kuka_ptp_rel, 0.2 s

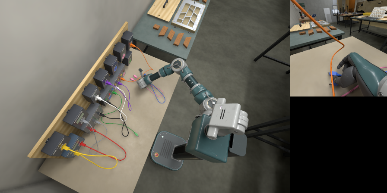R joints 83 46 -124 79 -124 90 18, 540 -449 36, 43 -46 -78, -73 -68 -1, 13, tips 15 27 124, 15 67 125, 7 44 74, -10 40 66, -22 39 60. Torso joints 772. Base. Camera 378 265 1211, 7 -40 -91, -93 -37 9

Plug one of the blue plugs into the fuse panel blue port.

PTP_REL {A1 -1.90, A2 -1.32, A3 0.06, A4 -3.99, A5 -0.05, A6 -2.31, A7 -1.02}
GRIP(13.0)
